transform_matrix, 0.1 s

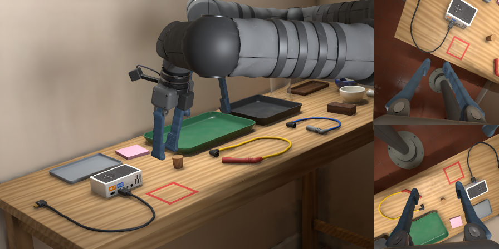R 533 -73 192, -6 23 -97, 68 72 13, 103. L 550 167 174, 24 -8 -97, -20 -98 3, 36. Camera 18 1377 663, 35 -88 -31, -94 -35 -6
right matrix: -0.733 0.678 -0.058 0.533 0.651 0.723 0.233 -0.073 0.200 0.133 -0.971 0.192; gripper: 0.103
left matrix: 0.950 -0.202 0.239 0.550 -0.188 -0.979 -0.081 0.167 0.250 0.033 -0.968 0.174; gripper: 0.036

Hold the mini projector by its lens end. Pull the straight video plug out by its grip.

right matrix: -0.443 0.897 0.000 0.592 0.846 0.418 0.331 -0.055 0.297 0.146 -0.944 0.165
left matrix: 0.879 -0.324 0.350 0.602 -0.289 -0.945 -0.151 0.136 0.379 0.032 -0.925 0.127
